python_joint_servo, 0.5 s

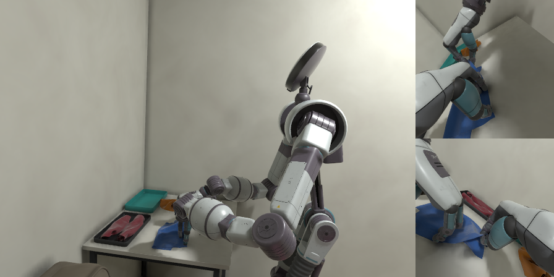R joints 21 20 -41 111 -10 -60 39, 612 8 67, 30 6 -95, 93 19 31, 0, tips 20 49 152, 28 65 155, 6 64 154. L joints 32 44 -44 103 68 -54 -35, 553 139 22, 1 -4 -100, -37 93 -4, 44, tips 21 -26 153, 30 -90 155, 5 -90 154. Torso joints 553. Base. Camera 266 1400 704, 16 -98 -14, -98 -17 6
right.servo_j([0.368, 0.342, -0.710, 1.937, -0.178, -1.046, 0.686])
right.gripper.move(0.000)
right.move_thumb(0.020, 0.049, 0.152)
right.move_index(0.028, 0.065, 0.155)
right.move_middle(0.006, 0.064, 0.154)
left.servo_j([0.558, 0.769, -0.770, 1.794, 1.189, -0.946, -0.619])
left.gripper.move(0.044)
left.move_thumb(0.021, -0.026, 0.153)
left.move_index(0.030, -0.090, 0.155)
left.move_middle(0.005, -0.090, 0.154)
torso.move(0.553)
base.move(0.000, 0.000, 0.000)

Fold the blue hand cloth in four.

right.servo_j([0.370, 0.342, -0.710, 1.936, -0.177, -1.047, 0.685])
right.move_thumb(0.024, 0.070, 0.144)
right.move_index(0.029, 0.049, 0.148)
right.move_middle(0.006, 0.057, 0.151)
left.servo_j([0.558, 0.765, -0.771, 1.784, 1.188, -0.941, -0.627])
left.gripper.move(0.043)
left.move_thumb(0.022, -0.027, 0.153)
left.move_index(0.030, -0.089, 0.155)
